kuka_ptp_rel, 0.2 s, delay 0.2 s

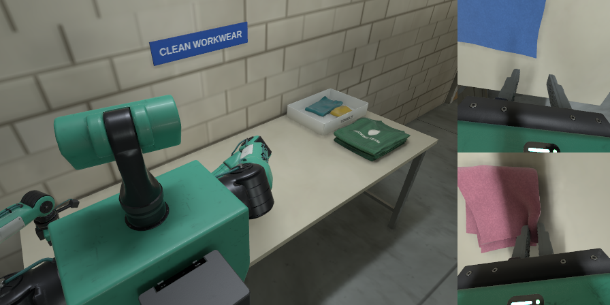R joints 64 41 -109 119 -128 88 -2, 380 -213 45, 1 -29 -96, -100 -2 -1, 14. L joints 72 47 -86 108 76 -85 -29, 542 216 184, -1 0 -100, -100 0 1, 46. Torso joints 763. Base. Camera -358 76 1025, 69 -44 -58, -57 -82 -5

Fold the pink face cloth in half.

R: PTP_REL {A1 0.22, A2 0.64, A3 0.22, A4 0.56, A5 0.10, A6 -0.34, A7 -0.24}
R: GRIP(9.8)
